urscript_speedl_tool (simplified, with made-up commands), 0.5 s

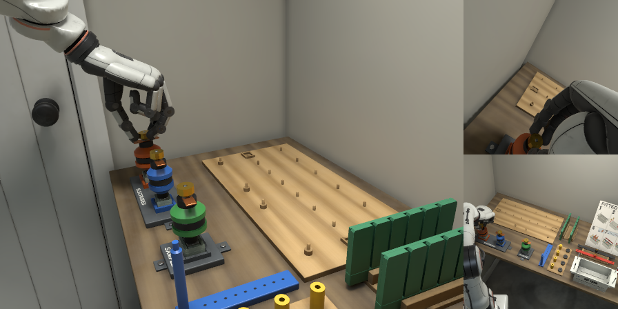R -202 245 756, 0 100 9, 93 -4 37, 16, tips 20 47 177, 34 87 178, 8 81 176, -14 61 79, -31 59 72. Camera 1228, -2 38 93, 100 5 0

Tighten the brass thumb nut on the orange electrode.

speedl(in_tool([0.001, 0.001, 0.000, -0.01, 0.00, 0.11]), a=5)
rq_move(252)
set_thumb([0.001, 0.003, 0.000])
set_index([0.000, 0.000, 0.000])
set_middle([0.000, 0.000, 0.000])
set_ring([0.000, 0.000, 0.000])
set_little([0.000, 0.000, 0.000])
